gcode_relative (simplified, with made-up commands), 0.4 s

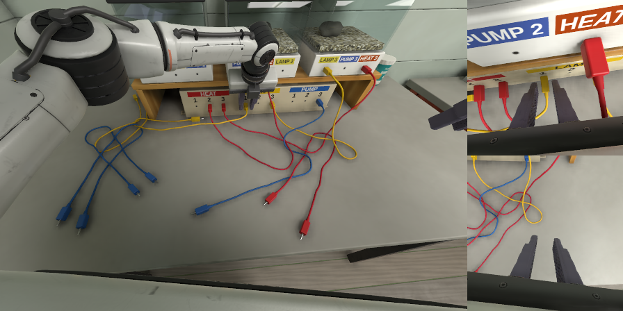R 416 -379 214, 38 0 -93, 0 -100 0, 30. L 664 -5 62, 46 7 -88, 15 -99 0, 27. Base. Head 4 51. Camera 146 5 415, 63 4 -78, 7 -100 0

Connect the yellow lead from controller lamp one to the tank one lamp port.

T2 G91 G1 X-9.6 Y-0.8 Z60.5 A0.5 B-0.5 C0.0 S2.1
